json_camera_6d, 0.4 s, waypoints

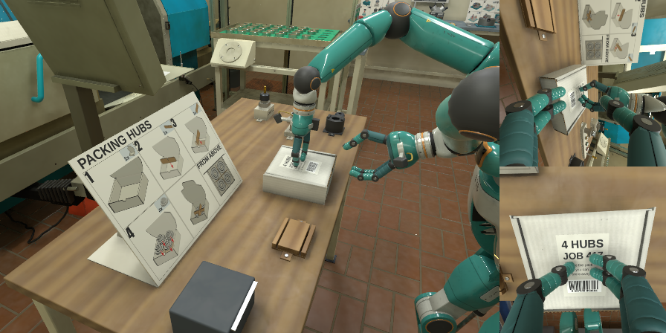R 143 -23 971, -3 86 51, 35 -47 81, 20, tips 0 -20 145, 12 18 146, -12 18 147. L 259 -20 818, -82 17 55, -35 -91 -24, 50, tips 0 34 146, 12 -33 146, -12 -33 147. Base. Camera 1422, 1 -85 -52
{"right": {"position": [0.143, -0.023, 0.971], "rotation": [-0.937, -0.201, 0.286, 0.348, -0.474, 0.809], "gripper": 0.020, "thumb": [0.000, -0.020, 0.145], "index": [0.012, 0.018, 0.146], "middle": [-0.012, 0.018, 0.147]}, "left": {"position": [0.259, -0.020, 0.818], "rotation": [-0.456, 0.384, -0.803, -0.345, -0.908, -0.239], "gripper": 0.050, "thumb": [0.000, 0.034, 0.146], "index": [0.012, -0.033, 0.146], "middle": [-0.012, -0.033, 0.147]}, "base": [0.000, 0.000, 0.000]}

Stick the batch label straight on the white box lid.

{"right": {"position": [0.146, -0.018, 0.976], "rotation": [-0.936, -0.192, 0.294, 0.351, -0.473, 0.808], "gripper": 0.027, "thumb": [0.000, -0.020, 0.145], "index": [0.012, 0.025, 0.149], "middle": [-0.012, 0.022, 0.148]}, "left": {"position": [0.261, -0.020, 0.809], "rotation": [-0.436, 0.390, -0.811, -0.350, -0.904, -0.246], "gripper": 0.050, "thumb": [0.000, 0.034, 0.146], "index": [0.012, -0.033, 0.146], "middle": [-0.012, -0.033, 0.147]}, "base": [0.000, 0.000, 0.000]}
